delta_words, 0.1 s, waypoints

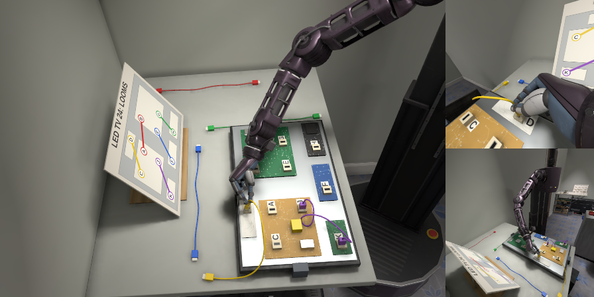R 11 939 570, 22 64 -73, -96 0 -29, 0, tips 13 32 105, 14 45 106, 5 38 53, -9 36 47, -18 35 43. Base. Camera 1040, -5 78 63, 100 6 0

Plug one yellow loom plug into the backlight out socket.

R down 2 tipaway 0t501512496i502488496m500500500r501500500l501500501 B500500500
